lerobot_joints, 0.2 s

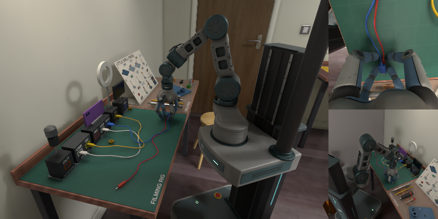R joints 115 -79 10 130 0 40 47, 227 -322 830, 0 -1 -100, 12 -99 0, 42, tips 0 -30 157, 30 0 158, 0 31 158, -31 0 158. Torso joints 522. Base. Camera 551 588 1361, -29 -84 -46, -95 32 0
{"j1.pos": 115.0, "j2.pos": -79.3, "j3.pos": 9.7, "j4.pos": 130.1, "j5.pos": 0.4, "j6.pos": 40.2, "j7.pos": 47.0, "grip.pos": 26, "thumb_x.pos": 0.0, "thumb_y.pos": -30.0, "thumb_z.pos": 157.5, "index_x.pos": 29.9, "index_y.pos": 0.0, "index_z.pos": 157.5, "middle_x.pos": 0.0, "middle_y.pos": 31.0, "middle_z.pos": 157.6, "ring_x.pos": -31.0, "ring_y.pos": 0.0, "ring_z.pos": 157.8, "t1.pos": 522.3, "forward.pos": 0.0, "left.pos": 0.0, "turn_left.pos": 0.0}

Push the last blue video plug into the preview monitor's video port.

{"j1.pos": 115.0, "j2.pos": -79.3, "j3.pos": 9.7, "j4.pos": 130.1, "j5.pos": 0.4, "j6.pos": 40.2, "j7.pos": 47.0, "grip.pos": 26, "thumb_x.pos": 0.0, "thumb_y.pos": -30.2, "thumb_z.pos": 157.2, "index_x.pos": 30.4, "index_y.pos": 0.0, "index_z.pos": 157.4, "middle_x.pos": 0.0, "middle_y.pos": 30.8, "middle_z.pos": 157.4, "ring_x.pos": -31.4, "ring_y.pos": 0.0, "ring_z.pos": 158.0, "t1.pos": 522.3, "forward.pos": 0.0, "left.pos": 0.0, "turn_left.pos": 0.0}
